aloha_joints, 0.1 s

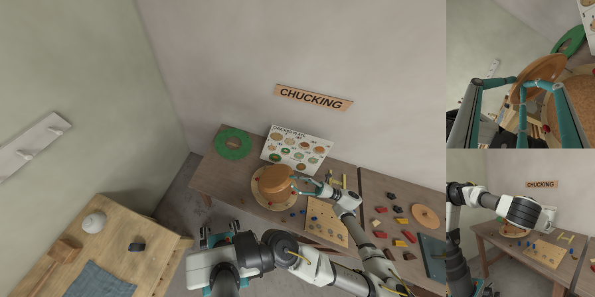R joints 100 127 -123 106 -6 75 -116, 310 -427 232, 54 84 -1, 0 -1 -100, 12, tips 0 -16 197, 2 11 196, -5 10 196. Torso joints 329. Base. Head -10 58. Camera 86 -24 1005, 52 -9 -85, -17 -98 -1
[1.751, 2.211, -2.155, 1.845, -0.113, 1.310, -2.027, 0.07, 0.000, -0.016, 0.197, 0.002, 0.011, 0.196, -0.005, 0.010, 0.196, 0.329, 0.000, 0.000, 0.000, -0.174, 1.012]

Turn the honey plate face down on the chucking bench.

[1.768, 2.195, -2.183, 1.823, -0.101, 1.336, -2.052, 0.14, 0.000, 0.011, 0.187, -0.020, -0.012, 0.181, 0.020, -0.011, 0.182, 0.329, 0.000, 0.000, 0.000, -0.173, 1.012]
